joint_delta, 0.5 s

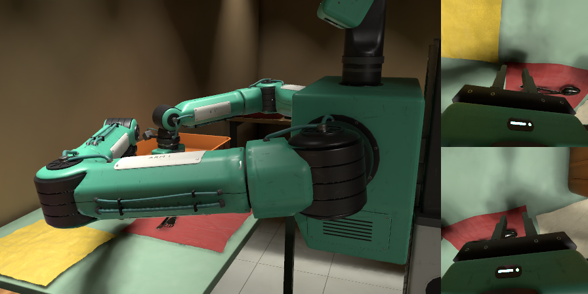R joints 89 44 -94 99 -92 85 -119, 602 -223 45, 0 0 -100, -11 -99 0, 35. L joints 83 16 -85 86 82 -93 66, 607 0 49, 0 0 -100, -8 -100 0, 35. Torso joints 534. Base. Camera -11 852 489, 37 -89 -26, -92 -38 -1

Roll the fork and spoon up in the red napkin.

R486500495484492486415500 L486492492492485513552500 B500500500
